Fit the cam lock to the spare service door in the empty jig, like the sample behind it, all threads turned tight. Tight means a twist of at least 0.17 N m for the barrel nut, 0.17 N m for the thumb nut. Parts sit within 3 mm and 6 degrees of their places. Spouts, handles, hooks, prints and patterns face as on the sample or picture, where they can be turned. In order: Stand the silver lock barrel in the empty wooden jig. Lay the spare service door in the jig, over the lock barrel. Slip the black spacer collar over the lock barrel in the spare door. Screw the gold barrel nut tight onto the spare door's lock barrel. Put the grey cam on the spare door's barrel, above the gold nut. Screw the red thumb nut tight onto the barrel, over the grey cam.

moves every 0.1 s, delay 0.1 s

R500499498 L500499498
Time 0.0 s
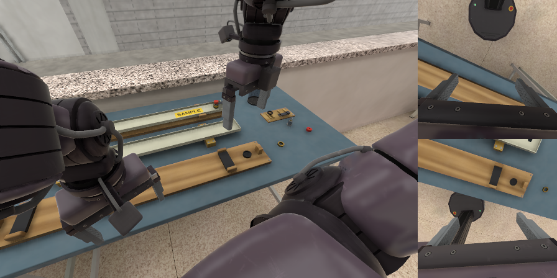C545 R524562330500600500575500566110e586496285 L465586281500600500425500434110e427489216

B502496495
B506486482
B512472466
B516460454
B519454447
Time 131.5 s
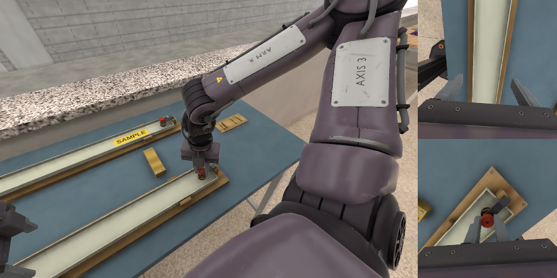C545 R496622332500600500595500468024e560511328 L407607271500600500444500583092e391520201

R501501499500553500500
R501501499500553500500
R501501499500554500500
R501501499500554500500
R500501499500553500500e501509506
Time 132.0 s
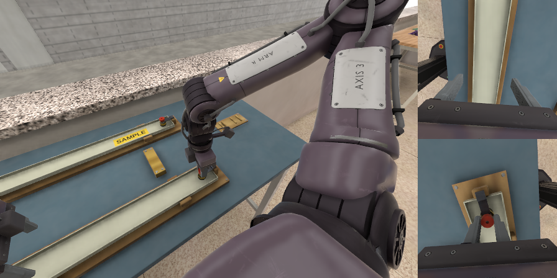C545 R496622332500600500523500403024e562516331 L407607271500600500444500583092e391520201

R500501499500553500500
R501501499500553500500
R501501499500553500500
R501501499500553500500e500508504
R501501499500554500500
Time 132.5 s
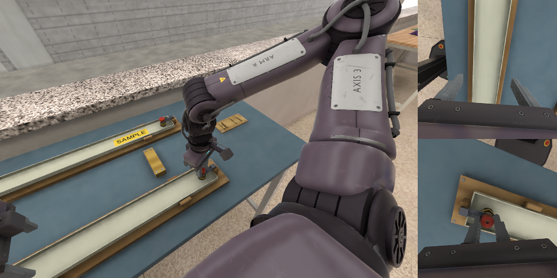C545 R496622332500600500431500427024e564520332 L407608271500600500444500583092e391520201

R501501499500553500500
R501501499500553500500e499508504
R501501499500553500500
R501501499500554500500
R501501499500554500500
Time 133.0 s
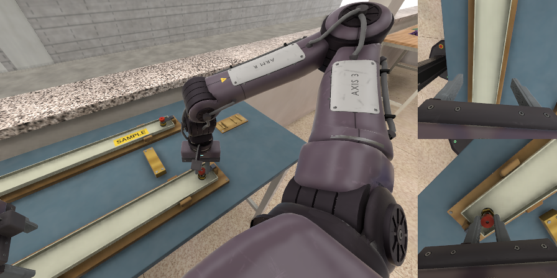C545 R496622332500600500402500518024e565523334 L407607271500600500444500583092e391520201

R501501499500553500500e499508504
R501501499499553500500
R501501499499553500500e498501501
R501501499500553500500
R501501499500553500500
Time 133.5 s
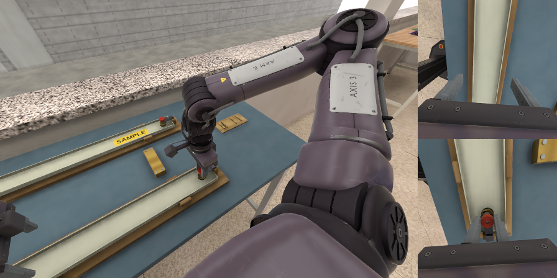C545 R496622332500600500462500592024e565525334 L407607271500600500444500583092e391520201

R501501499500554500500
R501501499500554500500
R501501499500553500500e496495499
R501501499500553500500
R501501499500553500500
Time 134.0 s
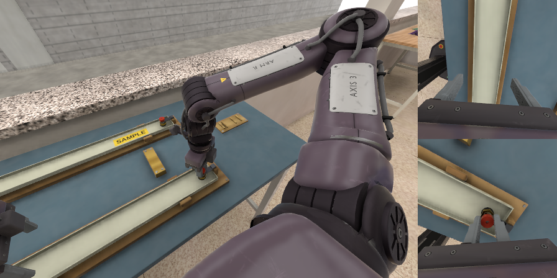C545 R496622332500600500557500582024e565524334 L407607271500600500444500583092e391519201

R501501499500550500500
R501501499500531500500
R501501499500511500500
hold
hold
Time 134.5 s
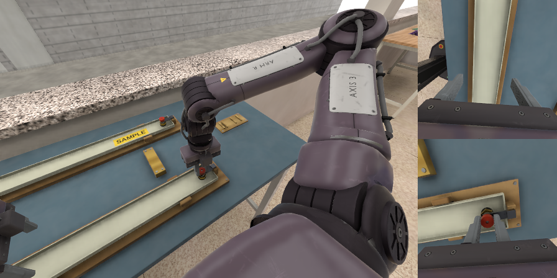C545 R496622332500600500588500547024e565525335 L407607271500600500444500583092e391519201

R501500499500500500510
R501500499500500500509
hold
R501499499500496500500
R500499499500477500500
R500499499500456500500
